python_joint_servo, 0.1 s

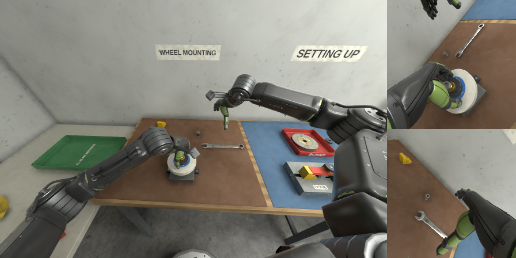R joints 96 57 -87 102 -115 74 -125, 555 -276 1070, 0 0 -100, 99 -11 0, 96, tips 15 -29 113, 21 122 113, 4 124 114, -12 124 110, -29 118 91. L joints 61 14 -65 108 41 -88 42, 445 -65 984, 0 1 -100, -81 59 0, 65, tips 15 -7 124, 21 -87 126, 4 -87 126, -13 -87 122, -28 -88 109. Torso joints 453. Base. Head -15 40. Camera 106 -24 1431, 74 -20 -65, -26 -97 0
right.servo_j([1.673, 0.988, -1.524, 1.784, -2.008, 1.295, -2.184])
right.gripper.move(0.096)
right.move_thumb(0.015, -0.029, 0.113)
right.move_index(0.021, 0.122, 0.113)
right.move_middle(0.004, 0.124, 0.114)
right.move_ring(-0.012, 0.124, 0.110)
right.move_little(-0.029, 0.118, 0.091)
left.servo_j([1.072, 0.236, -1.131, 1.892, 0.708, -1.527, 0.738])
left.gripper.move(0.065)
left.move_thumb(0.015, -0.007, 0.124)
left.move_index(0.021, -0.087, 0.126)
left.move_middle(0.004, -0.087, 0.126)
left.move_ring(-0.013, -0.087, 0.122)
left.move_little(-0.028, -0.088, 0.109)
torso.move(0.453)
base.move(0.000, 0.000, 0.000)
head.move(-0.261, 0.698)

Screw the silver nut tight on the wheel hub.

right.move_thumb(0.015, -0.030, 0.113)
right.move_little(-0.029, 0.119, 0.090)
left.servo_j([1.094, 0.232, -1.112, 1.896, 0.732, -1.552, 0.736])
left.gripper.move(0.058)
left.move_thumb(0.015, -0.014, 0.124)
left.move_index(0.021, -0.083, 0.126)
left.move_middle(0.004, -0.081, 0.126)
left.move_ring(-0.013, -0.081, 0.122)
left.move_little(-0.028, -0.083, 0.109)
